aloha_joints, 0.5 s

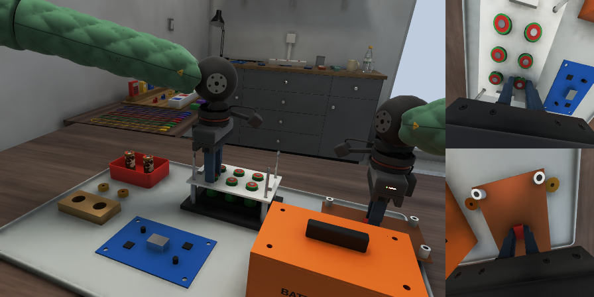R joints 100 49 -110 85 -83 78 -56, 886 -385 53, 0 0 -100, 100 1 0, 18. L joints 103 17 -110 84 -76 74 -27, 861 -49 92, 2 -1 -100, -100 0 -2, 25. Torso joints 516. Camera 333 -270 389, 86 33 -38, 38 -93 5
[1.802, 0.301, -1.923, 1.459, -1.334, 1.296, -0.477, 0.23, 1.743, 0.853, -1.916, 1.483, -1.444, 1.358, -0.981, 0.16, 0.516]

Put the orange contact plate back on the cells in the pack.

[1.808, 0.299, -1.923, 1.458, -1.333, 1.307, -0.475, 0.36, 1.749, 0.854, -1.914, 1.484, -1.441, 1.366, -0.981, 0.10, 0.517]
